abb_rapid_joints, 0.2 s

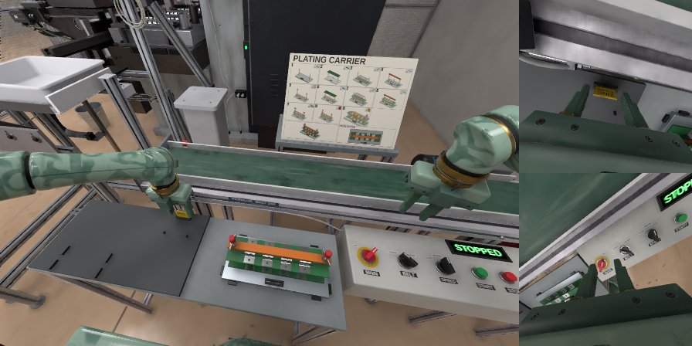R joints 86 62 -79 111 -132 113 32, 446 -302 993, 0 0 -100, -34 -94 0, 31. L joints 84 60 -103 105 100 -82 73, 436 315 851, 0 0 -100, 1 -100 0, 56. Torso joints 336. Base. Head 9 46. Camera 146 13 1373, 69 11 -72, 16 -99 0
T_ROB_R: MoveAbsJ [86.4,61.6,-79.4,111.5,-131.5,113.4,31.6], vmax, fine, tool0;
T_ROB_R: g_MoveTo 30.8;
T_ROB_L: MoveAbsJ [84.1,59.6,-102.7,105.3,100.3,-82.2,72.9], vmax, fine, tool0;
T_ROB_L: g_MoveTo 56.0;
Set_torso [336.1];
Set_base [0.0,0.0,0.0];
Set_head [9.3,45.9];

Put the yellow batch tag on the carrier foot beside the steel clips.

T_ROB_L: MoveAbsJ [82.9,59.2,-102.7,104.6,99.0,-81.0,72.5], vmax, fine, tool0;
